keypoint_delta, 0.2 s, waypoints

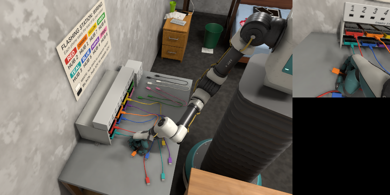R -49 971 477, -23 87 -42, -83 5 56, 11, tips 17 28 107, 17 65 108, 6 43 74, -10 40 66, -22 39 59. Base. Camera 1768, 0 76 65, 100 0 0

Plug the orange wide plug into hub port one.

R500503501497499502504499497t500500500i500500500m500500500r500500500l500500500 B500500500
